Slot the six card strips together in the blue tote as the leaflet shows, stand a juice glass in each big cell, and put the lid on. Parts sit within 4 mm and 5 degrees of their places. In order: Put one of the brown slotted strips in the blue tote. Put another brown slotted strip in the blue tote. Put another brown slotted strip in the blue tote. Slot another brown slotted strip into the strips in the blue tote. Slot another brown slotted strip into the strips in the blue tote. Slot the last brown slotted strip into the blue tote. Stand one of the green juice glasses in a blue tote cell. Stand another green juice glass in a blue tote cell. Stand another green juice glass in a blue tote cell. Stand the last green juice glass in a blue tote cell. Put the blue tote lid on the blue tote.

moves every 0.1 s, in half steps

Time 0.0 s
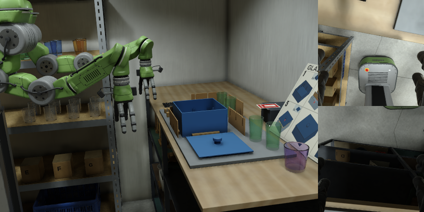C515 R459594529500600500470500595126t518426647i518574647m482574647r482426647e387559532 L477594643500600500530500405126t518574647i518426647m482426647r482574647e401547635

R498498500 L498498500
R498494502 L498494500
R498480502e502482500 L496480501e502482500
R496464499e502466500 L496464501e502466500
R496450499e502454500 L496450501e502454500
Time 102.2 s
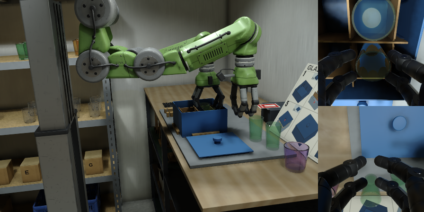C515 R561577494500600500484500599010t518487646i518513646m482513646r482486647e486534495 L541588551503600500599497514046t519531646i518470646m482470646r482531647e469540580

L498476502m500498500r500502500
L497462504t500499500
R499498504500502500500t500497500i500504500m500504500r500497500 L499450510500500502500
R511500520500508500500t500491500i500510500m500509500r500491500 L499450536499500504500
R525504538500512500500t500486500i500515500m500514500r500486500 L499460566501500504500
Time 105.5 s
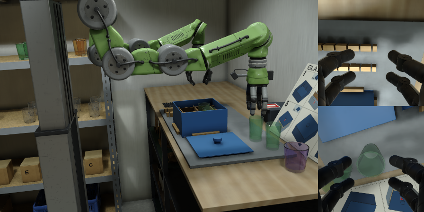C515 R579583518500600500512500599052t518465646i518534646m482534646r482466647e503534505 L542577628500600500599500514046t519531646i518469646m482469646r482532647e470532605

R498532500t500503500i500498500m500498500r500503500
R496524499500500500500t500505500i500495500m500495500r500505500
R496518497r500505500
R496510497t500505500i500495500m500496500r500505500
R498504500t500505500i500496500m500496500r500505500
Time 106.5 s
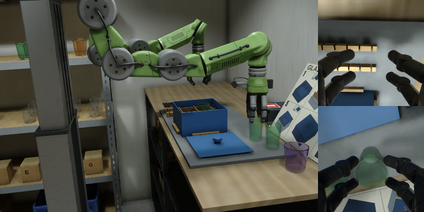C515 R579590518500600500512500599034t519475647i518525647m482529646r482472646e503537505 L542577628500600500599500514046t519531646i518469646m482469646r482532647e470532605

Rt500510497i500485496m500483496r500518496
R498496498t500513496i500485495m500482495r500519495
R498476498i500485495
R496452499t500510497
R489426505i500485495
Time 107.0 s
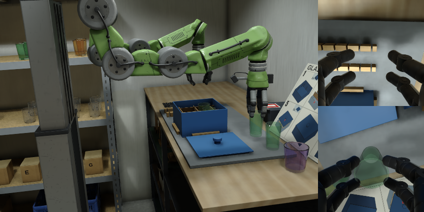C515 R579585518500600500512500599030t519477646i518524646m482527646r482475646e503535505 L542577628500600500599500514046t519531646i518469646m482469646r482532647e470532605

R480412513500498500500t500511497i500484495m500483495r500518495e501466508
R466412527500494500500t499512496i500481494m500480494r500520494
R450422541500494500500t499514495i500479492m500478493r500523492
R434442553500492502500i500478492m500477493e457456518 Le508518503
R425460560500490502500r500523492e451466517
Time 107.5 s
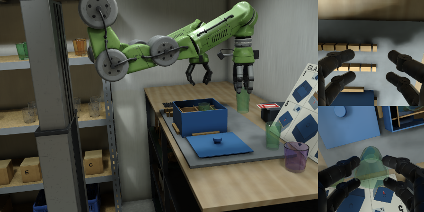C515 R569565526501600500508500600030t519478646i518524646m482526646r482475646e496526508 L542577628500600500599500514046t519531646i518469646m482469646r482532647e470533605

R420478565500490502500t500514495m500477492
R418490567500490502500
R416498567500488502500
R418498567502488500500e452516513
R416500565505490497500
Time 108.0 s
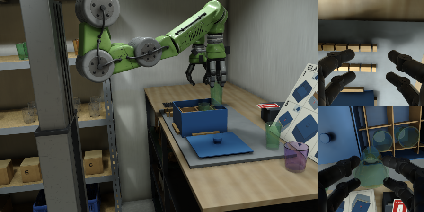C515 R546562546502600501497499600029t519478646i518524646m482526646r482475646e482526512 L542577628500600500599500514046t519531646i518469646m482469646r482532647e471534605

R414498564507490493500
R414496566507490491500
R416502565507490495500
R427512558502490500500
R441524548497492506500
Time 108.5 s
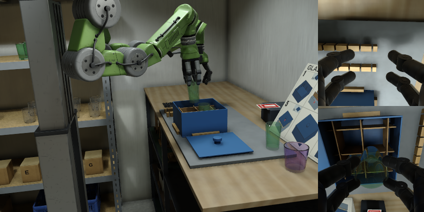C515 R525563563507600505488496599029t519478646i518524646m482526646r482475646e469534513 L542577628500600500599500514046t519531646i518469646m482469646r482532647e471534605

R465532529494494511500
R488534510492498511500
R498520500495500507500
hold
hold
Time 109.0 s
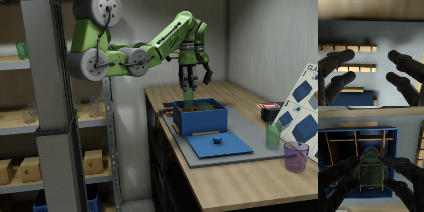C515 R523569566501600500486500599029t519478646i518524646m482526646r482475646e470535516 L542577628500600500599500514046t519531646i518469646m482469646r482532647e471534605

R496498497
hold
R498500498
R499512496500500498500
R499526496501500496500
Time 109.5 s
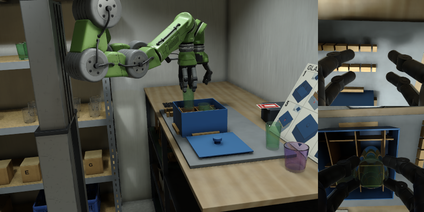C515 R523571565502600500487500599029t519478646i518524646m482526646r482475646e470536515 L542577628500600500599500514046t519531646i518469646m482469646r482532647e471534605

R497538495
R496546497
R496548497e495526495
R498544498e491514493
R498538498e493512493
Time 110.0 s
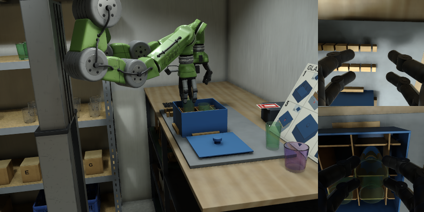C515 R522583565502600500486500599029t519478646i518524646m482526646r482475646e468544514 L542577628500600500599500514046t519531646i518469646m482469646r482532647e471534605

R498532498
R498522498
R498514498
R498510498
R498506500
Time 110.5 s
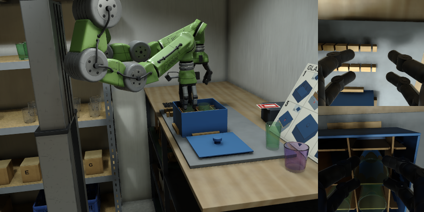C515 R523588565502600500486500599029t519478646i518524646m482526646r482475646e467547513 L542577628500600500599500514046t519531646i518469646m482469646r482532647e471534605

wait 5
R499498496
hold
Rt499514495i501478492m501477492r501523492
Ri501478492m501477492r501523492
Ri501478492m501477492r501523492
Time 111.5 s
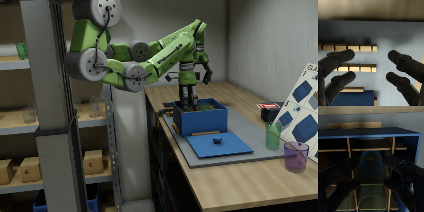C515 R523589565502600501486500599030t519478646i518524646m482526646r482475646e467547513 L542577628500600500599500514046t519531646i518469646m482469646r482532647e471534605

R498500498t499511497i501483495m501483495r501518495
Rt500504499i500494499m500494499r500506499
Rt500499500i500501500m500501500r500499500
R496502497t500499500i500501500m500501500r500499500
Rt500498500i500502500m500501500r500499500
Rt500498500i500502500m500502500r500498500
R498500498t500494500i500505500m500505500r500495500
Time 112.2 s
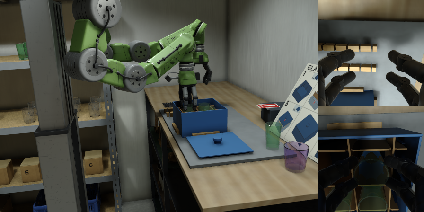C515 R522589565502600501486500599036t519474646i518527646m482529646r482472647e467548513 L542577628500600500599500514046t519531646i518469646m482469646r482532647e471534605

R498496498t500494500i500505500m500506500r500494500
R498492498m500504500r500496500
R498484498m500501500r500499500
R498476498m500498500
R501462496500500502500
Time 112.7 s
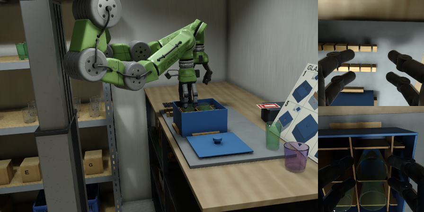C515 R522586565502600501486500599046t519469647i518531646m482533646r482468647e467546513 L542577628500600500599500514046t519531646i518469646m482469646r482532647e471534605

R507448491499502504500t500497500i500503500m500501500r500498500
R529454468499510504500
R552470445500518502500i500503500
R565486430500524500500
R569498425498526500500r500499500
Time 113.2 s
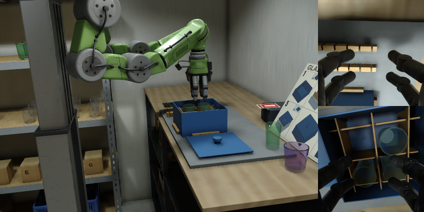C515 R534577553500600501501499600052t519466646i518534646m482534646r482466647e472539512 L542577628500600500599500514046t519531646i518469646m482469646r482532647e471534605

R572502423498524500500
R570504423500524500500
R570504423500526498500e538494485
R569504425498526498500e542488486
R569502425498526498500e545488484
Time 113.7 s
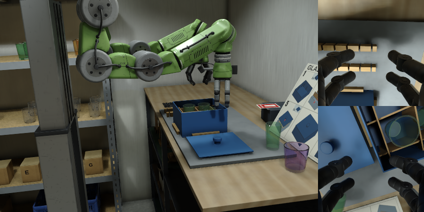C515 R554578532499600500524500597052t519466646i518534646m482534646r482466647e483537508 L542577628500600500599500514046t519531646i518469646m482469646r482532647e471534605

R570502423498524498500
R571502425500524498500
R571502425500526498500
R571502425500526498500
R569504425498524498500
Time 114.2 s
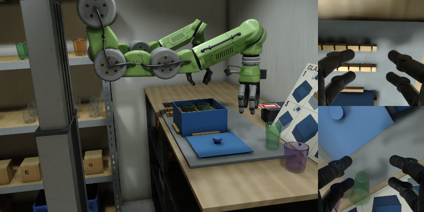C515 R573580512499600501546500589052t519466646i518534646m482534646r482466647e497535503 L542577628500600500599500514046t519531646i518469646m482469646r482532647e471534605

R567502429498524498500
R562502434498522498500
R550500447501518496500
R534500462501512496500
R515498482499506496500
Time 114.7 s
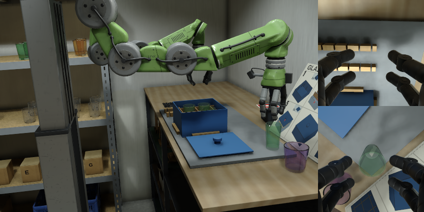C515 R587580497499600500560500580052t519466646i518534646m482534646r482466647e510531496 L542577628500600500599500514046t519531646i518469646m482469646r482532647e470534605

R503498496498502498500
R498498502
hold
hold
hold
hold
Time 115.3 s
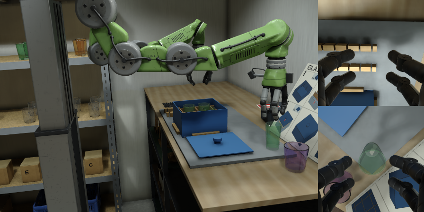C515 R587580497500600500560500580052t519466646i518534646m482534646r482466647e511531496 L542577628500600500599500514046t519531646i518469646m482469646r482532647e471534605

R498498502
hold
hold
hold
R498514500
